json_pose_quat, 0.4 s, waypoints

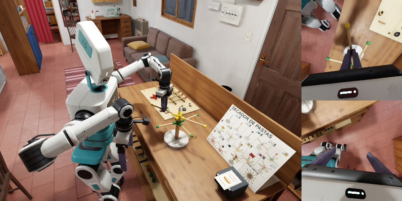R 294 -327 290, 0 0 -100, 0 -100 0, 128. L 441 116 225, 4 -1 -100, 49 87 1, 9. Base. Camera 449 -853 949, -8 82 -56, 99 11 1
{"right": {"position": [0.294, -0.327, 0.290], "rotation": [0.000, -1.000, 0.000, 0.000], "gripper": 0.128}, "left": {"position": [0.441, 0.116, 0.225], "rotation": [0.020, 0.255, 0.967, -0.002], "gripper": 0.009}, "base": [0.000, 0.000, 0.000]}

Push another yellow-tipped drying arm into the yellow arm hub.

{"right": {"position": [0.295, -0.327, 0.290]}, "left": {"position": [0.442, 0.116, 0.223], "rotation": [0.020, 0.253, 0.967, -0.002], "gripper": 0.000}}
